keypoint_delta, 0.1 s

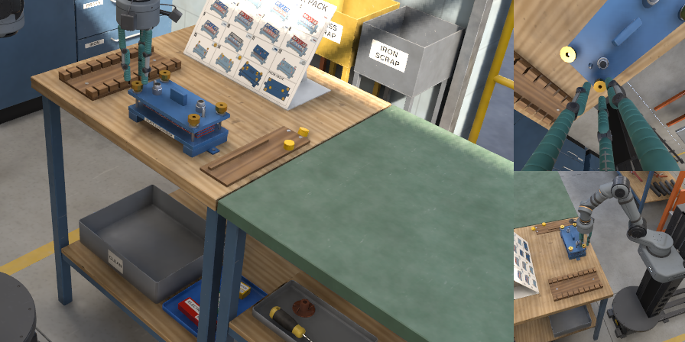R -211 827 1578, 0 100 -1, 74 -1 -67, 35. Base. Camera 1812, 6 57 82, 100 -10 0

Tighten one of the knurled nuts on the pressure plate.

R503485503491501488508501513
